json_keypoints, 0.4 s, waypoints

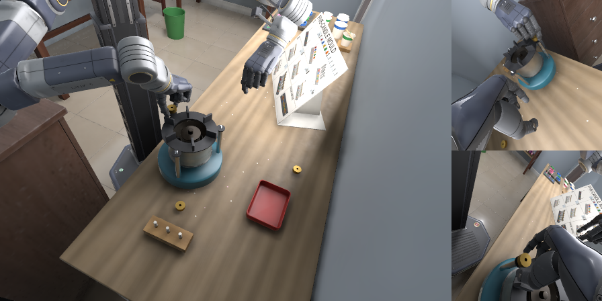R 342 -16 172, 1 0 -100, -53 85 0, 18, tips 14 23 124, 16 69 125, 7 44 66, -10 42 57, -22 41 51. L 385 234 193, 0 0 -100, -26 97 0, 21, tips 15 -22 124, 15 -72 125, 6 -44 74, -10 -40 66, -21 -39 59. Base. Camera 847 -221 649, -48 41 -77, 55 83 10
{"right": {"points": [341.8, -15.3, 292.2, 352.4, -31.8, 172.3, 332.4, 0.6, 172.1], "thumb": [14.4, 23.4, 124.2], "index": [16.5, 68.8, 125.0], "middle": [6.9, 44.1, 65.5], "ring": [-9.9, 42.2, 57.1], "little": [-22.0, 41.2, 51.3]}, "left": {"points": [385.4, 233.7, 312.8, 379.9, 253.3, 192.8, 390.5, 214.1, 192.8], "thumb": [15.0, -22.1, 124.3], "index": [14.9, -71.8, 125.0], "middle": [6.1, -43.8, 74.1], "ring": [-9.9, -40.2, 65.6], "little": [-21.5, -39.1, 59.3]}, "base": [0.0, 0.0, 0.000]}

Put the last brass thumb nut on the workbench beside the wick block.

{"right": {"points": [341.3, -15.8, 292.1, 336.3, -35.0, 172.1, 346.5, 3.3, 172.1], "thumb": [15.4, 23.0, 124.5], "index": [15.8, 70.6, 125.0], "middle": [6.2, 43.7, 73.3], "ring": [-9.9, 39.3, 64.4], "little": [-21.2, 39.2, 58.9]}, "left": {"points": [385.3, 233.9, 312.7, 379.9, 253.5, 192.7, 390.4, 214.4, 192.7], "thumb": [15.1, -22.1, 124.4], "index": [14.8, -71.3, 125.0], "middle": [6.0, -44.0, 74.4], "ring": [-9.9, -39.8, 65.5], "little": [-20.8, -39.3, 58.9]}, "base": [-0.1, 0.0, 0.000]}
